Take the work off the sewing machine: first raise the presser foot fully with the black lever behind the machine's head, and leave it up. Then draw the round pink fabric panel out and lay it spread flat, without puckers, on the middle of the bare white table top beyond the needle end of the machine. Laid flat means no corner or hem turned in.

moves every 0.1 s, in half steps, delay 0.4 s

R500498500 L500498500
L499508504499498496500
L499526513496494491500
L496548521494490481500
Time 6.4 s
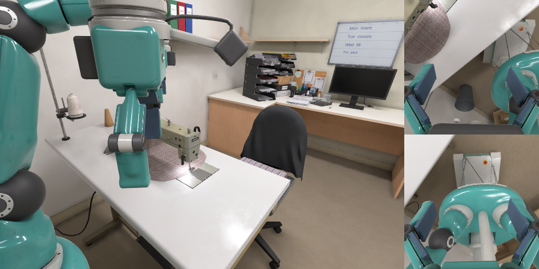C524 R482530303500600500508500400096e441494249 L469535394500600500509500400096e406493364

L496568529492486473500
L495578534490482471500
L495580536490482469500
L498580537490484469500
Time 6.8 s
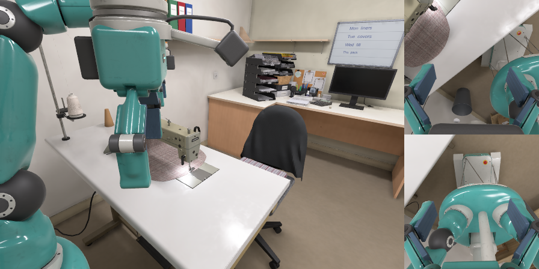C524 R482530303500600500508500400096e441494249 L469539396505600498512497401096e404493363

L498580537492482469500
L497582535492482469500
L497580535492482469500
L498580537490482469500
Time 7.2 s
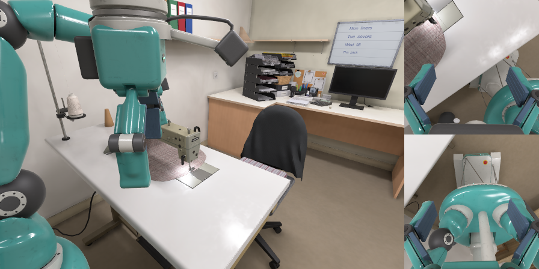C524 R482530303500600500508500400096e441494249 L468559405531595491523484404096e399492361

L497580535490484471500
L496566531493486475500
L497546523496488482500
L499524513498492490500
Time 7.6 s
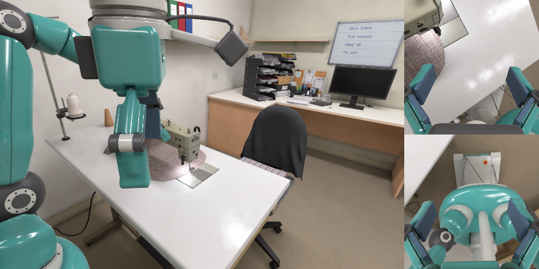C524 R482530303500600500508500400096e441494249 L467578413553584490531470410096e402494366

hold
L500498500502500498500
hold
hold
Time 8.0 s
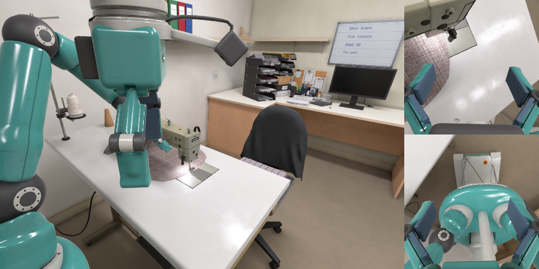C524 R482530303500600500508500400096e441494249 L467589418565576492534462414096e405498373

hold
hold
hold
L500494498
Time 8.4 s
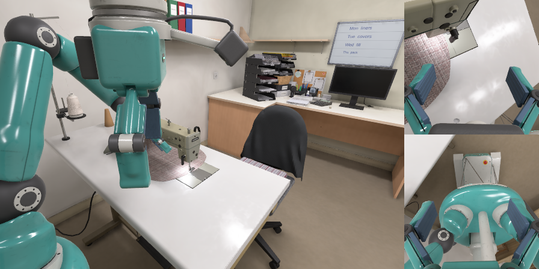C524 R482530303500600500508500400096e441494249 L467590418566575493534462414096e405498374

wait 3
L502516510497498495460
L504534518496494489460
L505548525495490485460
L506552527494488481500
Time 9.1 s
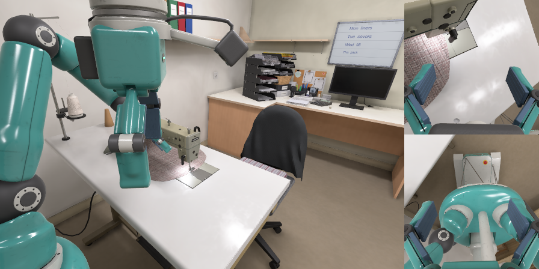C524 R482530303500600500508500400096e441494249 L467589418566575493534462414096e405498374

L506552527494488481500
L506550527494490483500
L512542526495492487500
L519530521498494490500
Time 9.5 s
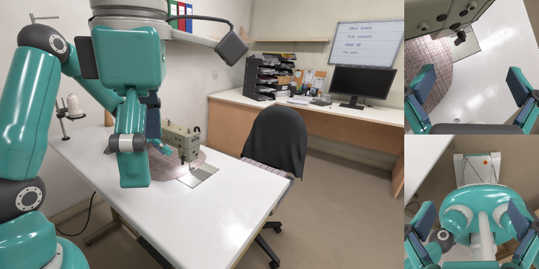C524 R482530303500600500508500400096e441494249 L468596421572570493534457417096e407502381

L526514509499496494460
L528504498500498498460
L528502488500500500460
L527500482500500500460
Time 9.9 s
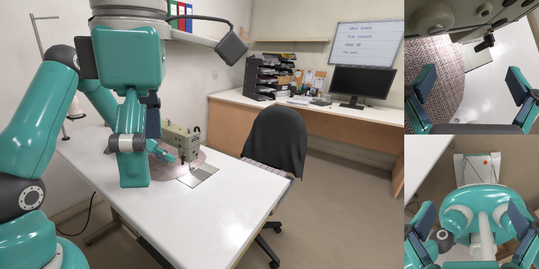C524 R482530303500600500508500400096e441494249 L470608428581559496534448422085e409514394

R500498502 L532500485500498502461
L530496488
L532490487
L534484487
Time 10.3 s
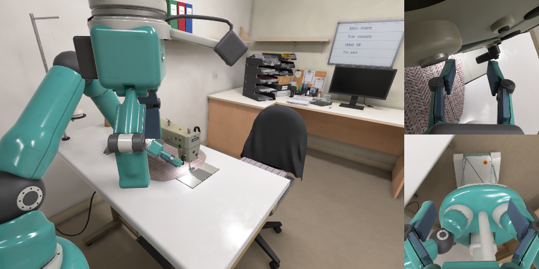C524 R482530303500600500508500400096e441494249 L476610427582557496533447422032e412515395

L534478489
L538474488
L537468490
L537462490
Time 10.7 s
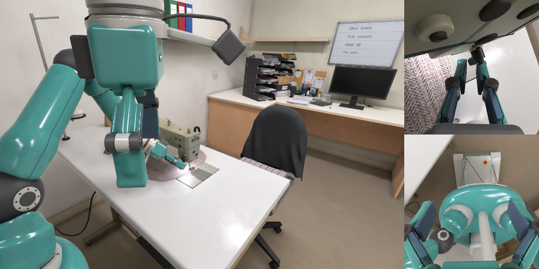C524 R481530303500600500508500400096e441494249 L480609423581558497534447422011e414513392

hold
L503496495502500500500
hold
hold
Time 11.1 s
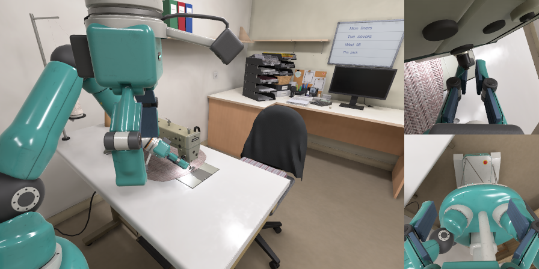C524 R481530304500600500508500400096e441494249 L482607421580560497537447424011e414511391

hold
hold
L503494495
L502496498
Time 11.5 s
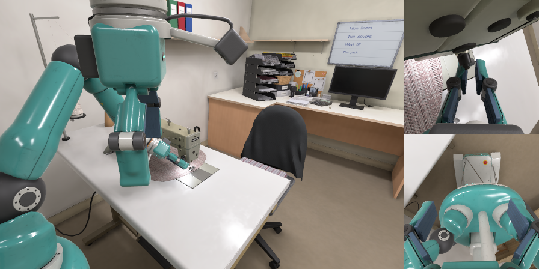C524 R482530303500600500508500400096e441494249 L482608421580560498538446425010e414511391

hold
L500496498502502500510
hold
hold
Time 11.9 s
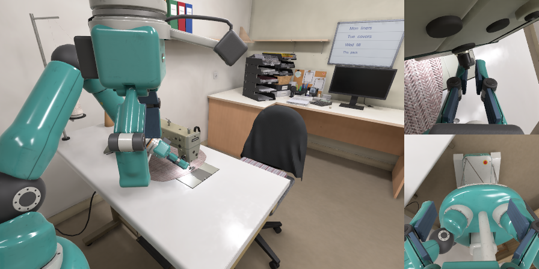C524 R482530303500600500508500400096e441494249 L482608421580560498538446425010e414511391

L500496500
L497500496502502500500
L490504490504504497500
L482508492503506495500
L476510501503504495500
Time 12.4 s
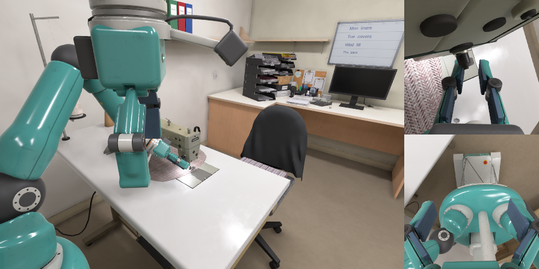C524 R482530303500600500508500400096e441494249 L482607421580560498538447424021e414511391

L473510510
L477508515
L482504514
hold
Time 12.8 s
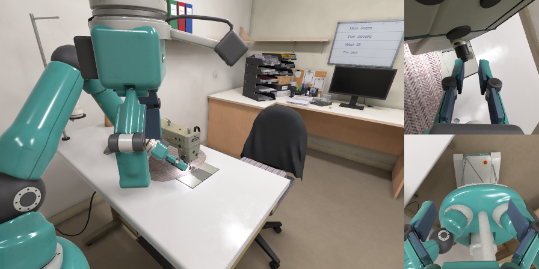C524 R482530303500600500508500400096e441494249 L480609420581558497535447422021e413512392

L498498500
hold
hold
L500498500500500500479
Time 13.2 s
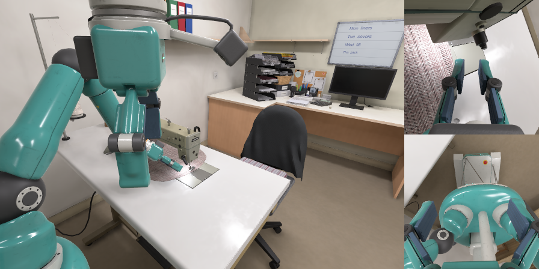C524 R482530303500600500508500400096e441494249 L475611422582557497534448422021e411514394

hold
hold
hold
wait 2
L503496505
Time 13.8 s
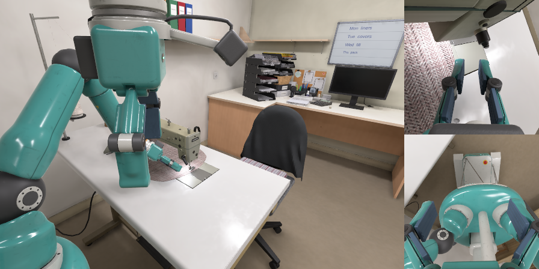C524 R482530303500600500508500400096e441494249 L475611422582557497534448422020e411514394

L515494515
L524494515
L525492503
L525488493
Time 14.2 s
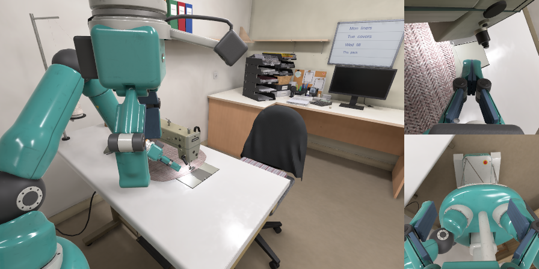C524 R482530303500600500508500400096e441494249 L475611422582557497534448422000e411514394

L524484487
L527478480
L532474477
L532470479502502498500
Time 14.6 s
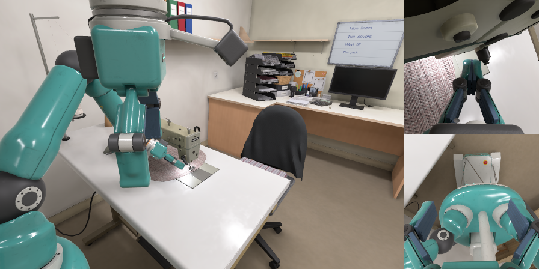C524 R482530303500600500508500400096e441494249 L480610424582558497534448422000e414514394

L526466488
L520470496
L516472501
L512478498
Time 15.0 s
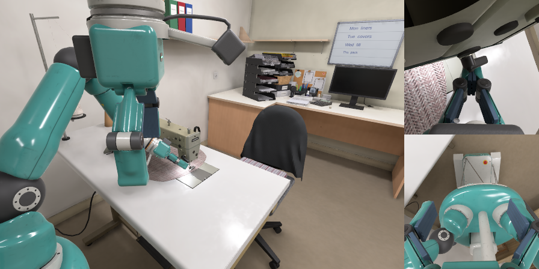C524 R482530303500600500508500400096e441494249 L483608422581558497534448422000e414513392

L500488492
L487500488504502497500
L471516490503504504500
L457520501504506509500
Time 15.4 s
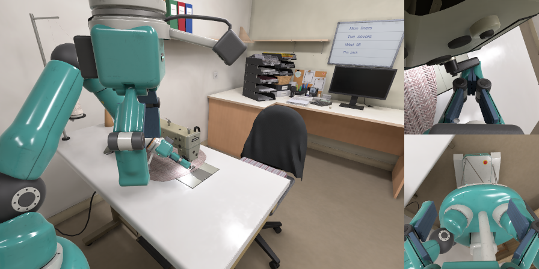C524 R482530304500600500508500400096e441494249 L485606419580560496535448422000e414511390

L449516519508512517500
L443510530511516524500
L442508535512516528500
L442510537514516528500
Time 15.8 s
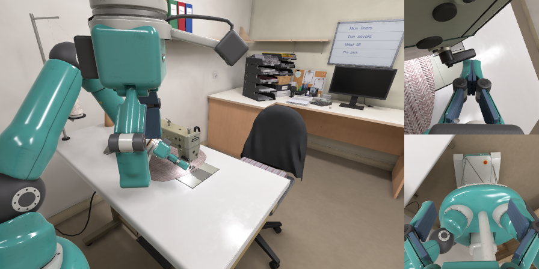C524 R482530303500600500508500400096e441494249 L482607417581559496533449421000e414510390

L442510537514516526500
L442508537512516526500
L444508536512516526500
L451508531511514524500
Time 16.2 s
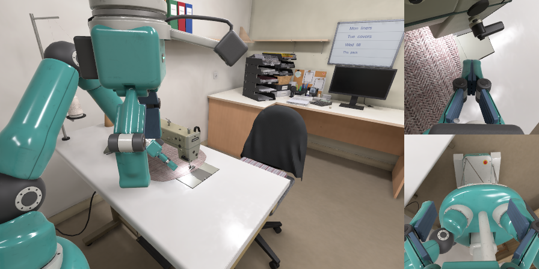C524 R482530303500600500508500400096e441494249 L468610424567574493532463413000e410509389

L464504522508510519500
L478502513504506511500
L491500504
hold
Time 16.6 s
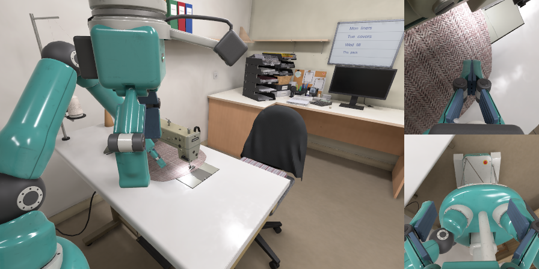C524 R482530303500600500508500400096e441494249 L456613432551586493526477406000e409510390

L500496500
hold
L496500501503502504540
L489504504507508513540
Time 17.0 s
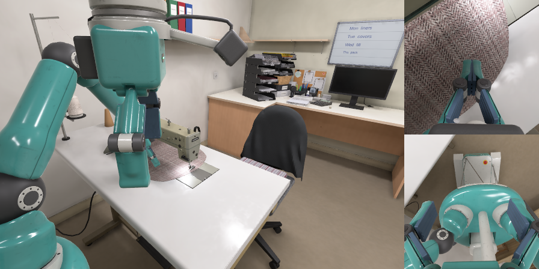C524 R482530303500600500508500400096e441494249 L452614434544589494524481405000e409510390

L483508506508514521540
L479508508511516524540
L477510509511514524540
L479510508511514524540
L481510506511514522528
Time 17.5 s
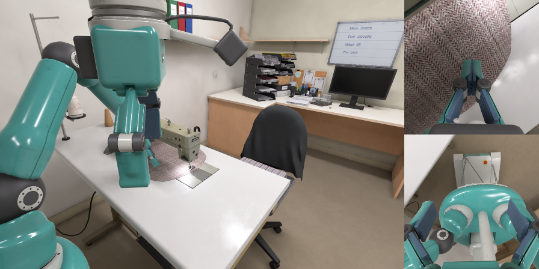C524 R482530303500600500508500400096e441494249 L450614435540591495522485404000e409510390

L485512505508510517500
L491516504504506509500
L496520503
L498516500500500502500
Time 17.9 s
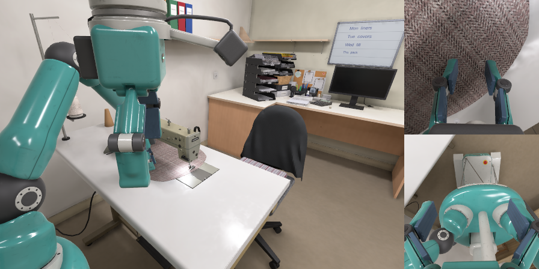C524 R482530303500600500508500400096e441494249 L446617437522597499513496401046e411510390

hold
L500504498
hold
hold
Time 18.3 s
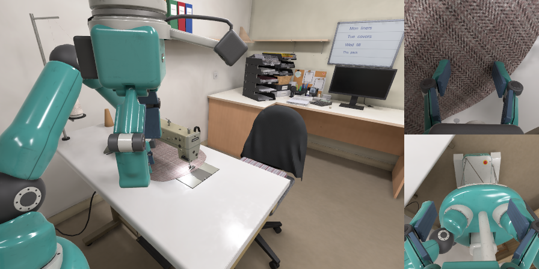C524 R482530303500600500508500400096e441494249 L444621437514599501508500400060e413512391

L510504490500498500500
L522504479500496500500
L538504466500492500500
L552504454500488498500
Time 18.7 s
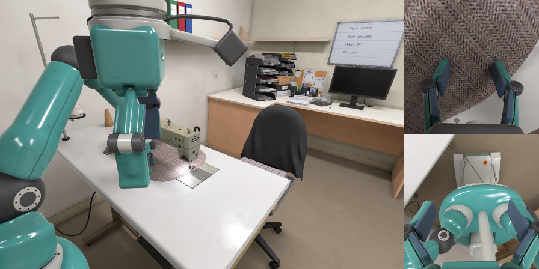C524 R482530303500600500508500400096e441494249 L444621437514599502508501400060e413512392

L562504444500486498500
L569504439500484500500
L570504436500484500500
L570504436498484498500
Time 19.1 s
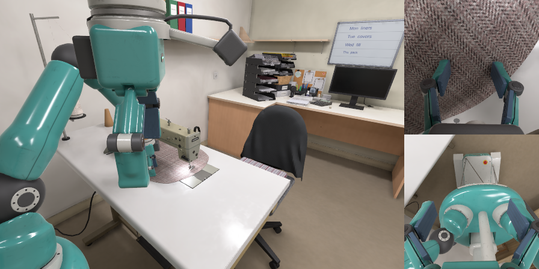C524 R482530303500600500508500400096e441494249 L450621432513599503512501401060e415511390

L570504436498484498500
L572504436500484498500
L572504436500484498500
L572504436498486498500
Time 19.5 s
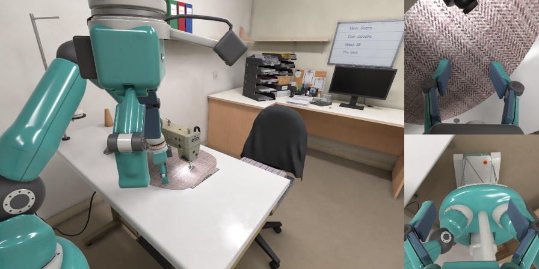C524 R482530303500600500508500400096e441494249 L466621418513599505525501403060e422509386

L573504438498486498500
L573504438498486498500
L573504440498486500500
L573506440498486500500
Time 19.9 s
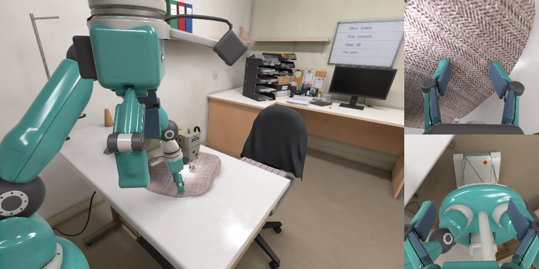C524 R482530303500600500508500400096e441494249 L482621405513599507536502407060e431510382

L575506439500486498500
L576504441500486498500
L574506442498488498500
L574506442498488498500
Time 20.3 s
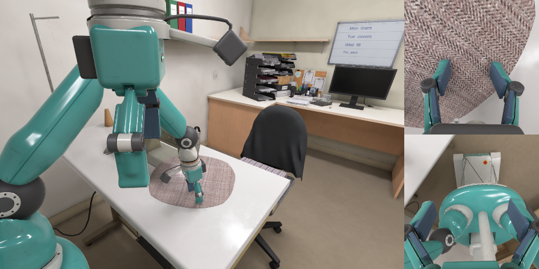C524 R482530303500600500508500400096e441494249 L496621394512599508545502411060e439512379

L573506440498488498500
L574506442498488498500
L565506448498490498500
L554506456500492498500
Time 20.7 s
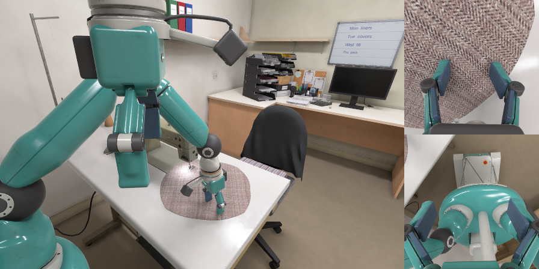C524 R482530303500600500508500400096e441494249 L513621381511599509553501416060e451516374

L540506467
L526506478498498500500
L512506489498498500500
hold
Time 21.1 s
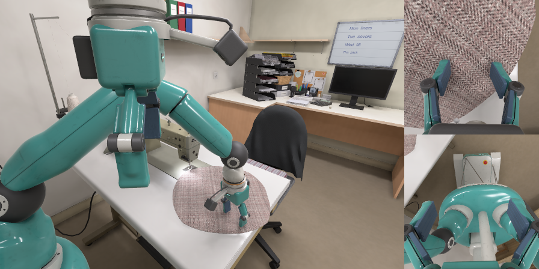C524 R482530303500600500508500400096e441494249 L528621370511599510560501420060e461522366

hold
hold
L500488498498500498535
L497468496
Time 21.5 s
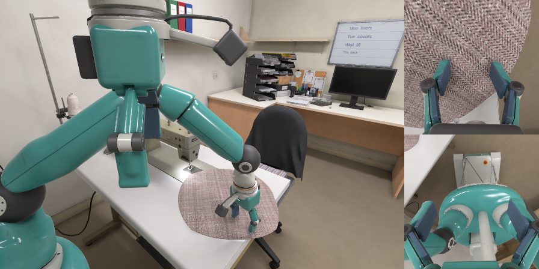C524 R482530303500600500508500400096e441494249 L532621366510599510562502421060e466525363

L491442496
L480428492500500500500
L458430484
L438440476
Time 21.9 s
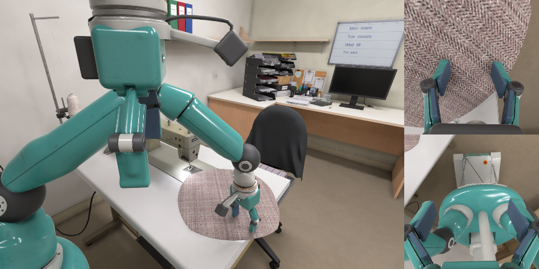C524 R482530303500600500508500400096e441494249 L533619366511599509562501421068e464523363

L427444472
L425446473
L425450473
L429454474
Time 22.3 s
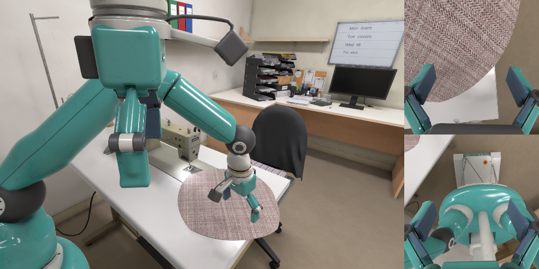C524 R482530303500600500508500400096e441494249 L526606363511599509562500421096e458515362

L447464480
L465474487
L482488493
hold
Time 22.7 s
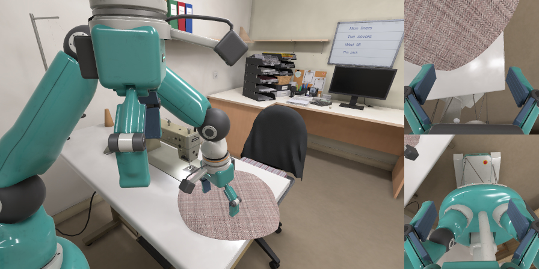C524 R482530303500600500508500400096e441494249 L510595357512599510562500421096e443503361

hold
hold
hold
hold
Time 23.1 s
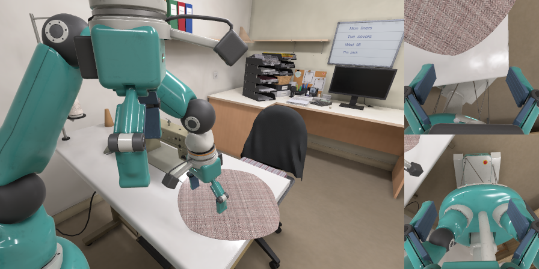C524 R482530303500600500508500400096e441494249 L503590355511599509562500421096e434498360

L498496500
hold
L498498500
hold
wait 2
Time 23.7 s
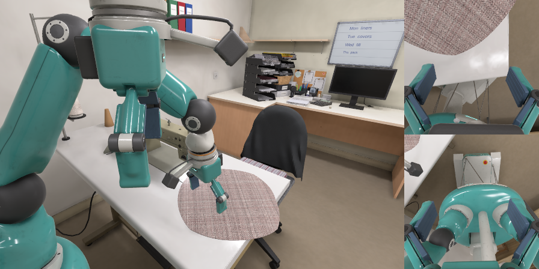C524 R482530303500600500508500400096e441494249 L503590355511599509562501421096e434498360

hold
hold
hold
hold
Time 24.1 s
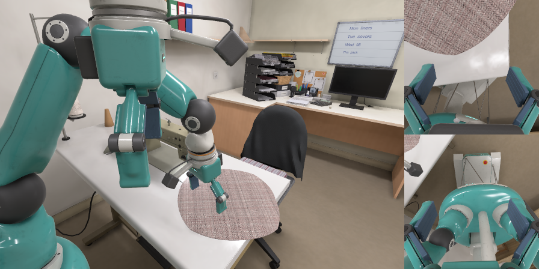C524 R482530303500600500508500400096e441494249 L503590355511599509562501421096e434498360

hold
hold
hold
hold
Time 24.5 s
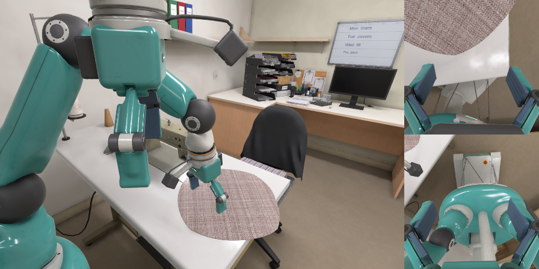C524 R482530303500600500508500400096e441494249 L503590355511599509562501421096e434498360

done
